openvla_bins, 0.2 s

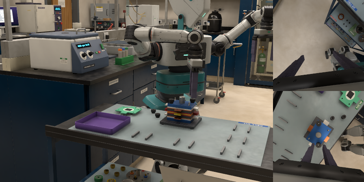R 259 14 1510, 0 97 24, 0 -24 97, 37. L 713 -180 1854, -1 97 24, -92 9 -39, 128. Base. Camera 521, 1 -97 -24

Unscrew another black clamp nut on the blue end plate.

127 139 130 128 128 128 73 128 128 128 128 128 128 255 128 128 128
